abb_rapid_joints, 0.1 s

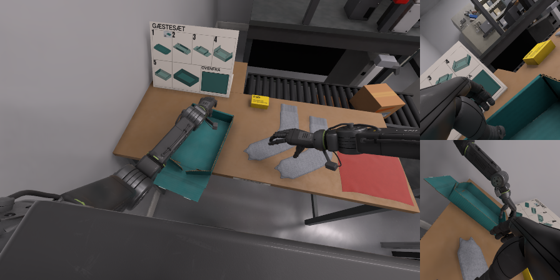R joints 101 55 -147 102 10 19 59, 452 -210 917, 7 19 -98, 34 92 21, 81, tips 12 -11 103, 18 89 104, 3 90 105, -11 91 102, -23 88 86. L joints 24 8 -30 73 -1 -32 22, 641 74 865, 39 -10 -91, -89 21 -41, 34, tips 12 -15 105, 18 -63 105, 3 -62 105, -11 -63 102, -23 -65 92. Torso joints 819. Base. Head 8 59. Camera 121 8 1473, 51 8 -86, 14 -99 0
T_ROB_R: MoveAbsJ [100.7,54.9,-147.1,101.6,9.8,19.0,58.8], vmax, fine, tool0;
T_ROB_R: g_MoveTo 80.6;
T_ROB_R: Set_thumb [12.3,-10.5,103.2];
T_ROB_R: Set_index [18.2,88.9,104.2];
T_ROB_R: Set_middle [3.1,89.6,105.1];
T_ROB_R: Set_ring [-10.7,90.6,102.4];
T_ROB_R: Set_little [-23.5,88.2,85.6];
T_ROB_L: MoveAbsJ [24.2,8.5,-29.6,73.3,-0.6,-31.8,22.4], vmax, fine, tool0;
T_ROB_L: g_MoveTo 34.3;
T_ROB_L: Set_thumb [12.4,-15.5,104.5];
T_ROB_L: Set_index [17.8,-62.5,105.0];
T_ROB_L: Set_middle [3.0,-62.3,105.4];
T_ROB_L: Set_ring [-10.5,-63.1,102.3];
T_ROB_L: Set_little [-23.1,-64.7,91.7];
Set_torso [819.0];
Set_base [0.0,0.0,0.0];
Set_head [8.3,58.8];

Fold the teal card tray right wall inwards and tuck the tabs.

T_ROB_R: Set_thumb [12.4,-10.0,103.2];
T_ROB_R: Set_index [18.3,89.3,103.8];
T_ROB_R: Set_middle [3.2,90.1,104.8];
T_ROB_R: Set_little [-23.6,88.4,85.6];
T_ROB_L: MoveAbsJ [19.8,8.2,-27.0,76.4,-6.1,-25.9,23.9], vmax, fine, tool0;
T_ROB_L: g_MoveTo 33.8;
T_ROB_L: Set_thumb [12.3,-15.6,104.5];
T_ROB_L: Set_index [17.8,-62.6,105.0];
T_ROB_L: Set_middle [2.9,-62.6,105.4];
T_ROB_L: Set_ring [-10.4,-63.4,102.2];
T_ROB_L: Set_little [-23.9,-64.7,91.6];
Set_base [0.1,0.2,0.0];
